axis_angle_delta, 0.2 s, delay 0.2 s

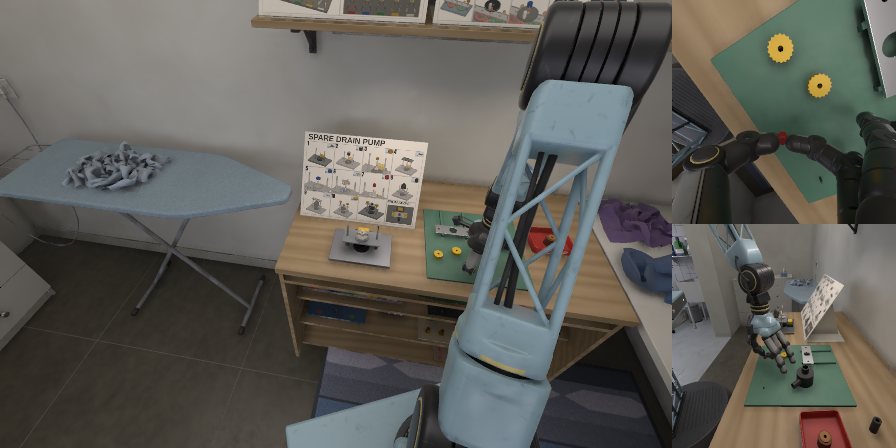R 506 -371 846, 0 0 -100, 59 -81 0, 6, tips 0 -17 158, 30 101 173, 0 12 160, -30 102 173. Camera 19 183 1639, 68 -17 -71, -24 -97 0

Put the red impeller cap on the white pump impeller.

position: 0.0 0.1 0.4; rotation: 0.08 0.14 0.99 0.5; gripper: 0.0; thumb: 0.0 0.4 -0.2; index: 0.0 -0.1 0.0; middle: 0.0 -0.6 -0.3; ring: 0.0 -0.2 0.1
